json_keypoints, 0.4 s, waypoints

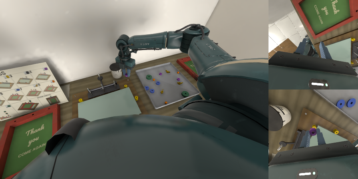R 507 -226 940, 0 -1 -100, -86 -52 0, 23. L 317 351 1044, -1 1 -100, 71 -71 -1, 45. Base. Head -31 53. Camera 93 -38 1364, 52 -31 -80, -51 -86 0
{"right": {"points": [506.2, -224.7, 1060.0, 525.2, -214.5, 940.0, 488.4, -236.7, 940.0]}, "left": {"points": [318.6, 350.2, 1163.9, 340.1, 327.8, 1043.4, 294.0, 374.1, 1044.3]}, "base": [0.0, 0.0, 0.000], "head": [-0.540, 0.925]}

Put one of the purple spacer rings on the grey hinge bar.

{"right": {"points": [509.9, -88.8, 1077.6, 515.4, -80.9, 957.6, 505.3, -98.2, 957.6]}, "left": {"points": [318.7, 350.4, 1163.7, 340.1, 327.9, 1043.2, 294.1, 374.2, 1044.1]}, "base": [0.0, 0.1, 0.000]}
